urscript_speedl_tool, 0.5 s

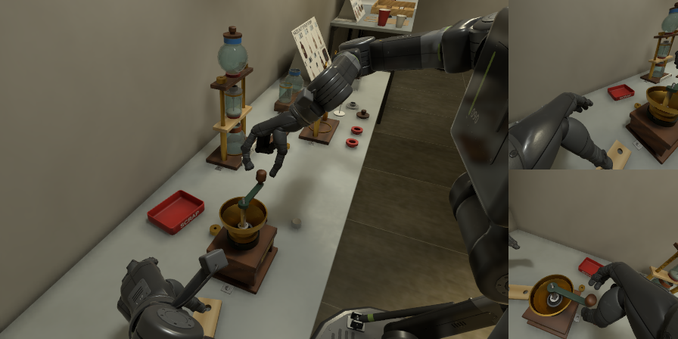R 26 427 603, -17 92 -35, -90 0 44, 42, tips 15 18 125, 23 75 126, 6 75 125, -10 40 66, -21 39 60. L -124 487 339, 20 83 53, 80 17 -57, 96, tips 15 12 123, 21 -106 124, 4 -106 125, -13 -107 122, -28 -104 102. Base. Camera 650, 1 58 81, 100 -2 0

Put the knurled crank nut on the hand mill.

speedl(in_tool([-0.011, -0.046, -0.082, 0.09, -0.10, -0.44]), a=5) # right
rq_move(142) # right
set_thumb([0.000, 0.000, 0.000]) # right
set_index([0.000, 0.002, 0.000]) # right
set_middle([0.000, 0.000, 0.000]) # right
set_ring([0.000, 0.000, 0.000]) # right
set_little([0.000, 0.000, 0.000]) # right
speedl(in_tool([-0.001, 0.000, 0.000, 0.00, 0.00, 0.00]), a=5) # left
rq_move(0) # left
set_thumb([0.000, 0.000, 0.000]) # left
set_index([0.000, 0.000, 0.000]) # left
set_middle([0.000, 0.000, 0.000]) # left
set_ring([0.000, 0.000, 0.000]) # left
set_little([0.000, 0.000, 0.000]) # left
set_base([0.000, 0.000, 0.000])
